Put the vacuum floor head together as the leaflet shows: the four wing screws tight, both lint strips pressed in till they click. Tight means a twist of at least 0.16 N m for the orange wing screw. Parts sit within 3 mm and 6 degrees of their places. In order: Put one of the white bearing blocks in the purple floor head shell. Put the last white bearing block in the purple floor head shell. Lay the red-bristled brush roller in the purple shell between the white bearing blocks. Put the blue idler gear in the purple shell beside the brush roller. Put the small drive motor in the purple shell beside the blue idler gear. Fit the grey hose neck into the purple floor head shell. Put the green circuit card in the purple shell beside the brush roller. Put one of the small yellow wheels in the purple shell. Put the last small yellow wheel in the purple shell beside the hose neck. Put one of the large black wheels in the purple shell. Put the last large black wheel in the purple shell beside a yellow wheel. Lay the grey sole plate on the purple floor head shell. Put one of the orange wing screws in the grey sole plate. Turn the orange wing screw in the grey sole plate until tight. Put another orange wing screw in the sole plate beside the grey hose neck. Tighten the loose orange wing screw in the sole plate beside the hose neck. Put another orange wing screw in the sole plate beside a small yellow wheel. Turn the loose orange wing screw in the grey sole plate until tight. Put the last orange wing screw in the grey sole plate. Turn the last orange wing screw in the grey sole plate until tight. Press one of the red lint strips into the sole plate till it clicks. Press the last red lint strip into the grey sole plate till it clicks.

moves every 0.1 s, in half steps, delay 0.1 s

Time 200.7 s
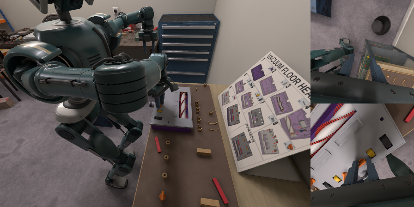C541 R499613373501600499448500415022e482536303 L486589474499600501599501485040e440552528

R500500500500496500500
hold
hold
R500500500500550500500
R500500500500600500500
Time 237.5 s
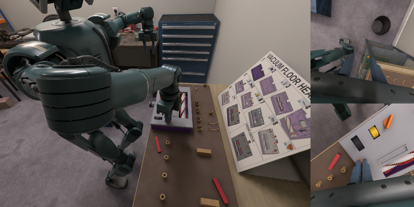C541 R507613348500600500548500588004e471530289 L486589474499600501599501485040e440552528

R502500498498400498500
R502500500500378500500e500506498
R500500500500378500500
R500500500498378500500
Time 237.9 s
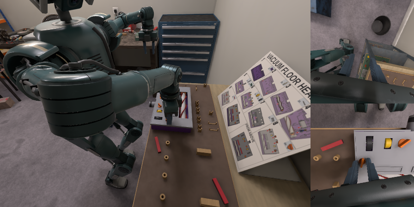C541 R508613348500600500482500598026e471532288 L486589474499600501599501485040e440552528

R498500500498376500500e499508496
R500500500500376500500
R500500500500378500500
R500502500500378502500e500504498
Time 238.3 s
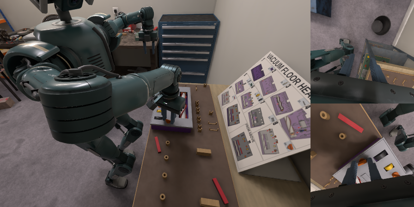C541 R508613348501600500407501537028e471534287 L486589474499600501599501485040e440552528

R500500500498376502500
R500500500498376500500
R500500500500380500472
R500500498500378500500e498506498
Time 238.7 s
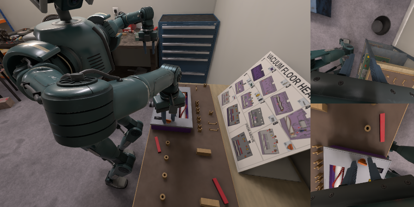C541 R508613348501600499413500450027e471536287 L486589474499600501599501485040e440552528

R500500498500394500500
R500500500500478500500
R498500502500566502500e502496502
R500500502500612500500
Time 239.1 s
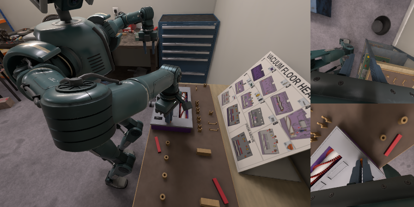C541 R508613348501600499432500426004e470536286 L486589474499600501599501485040e440552528

R500500502502622500500e501490504
R500500502502622498500
R500500502500620498500
R502500502502622498500e500494502
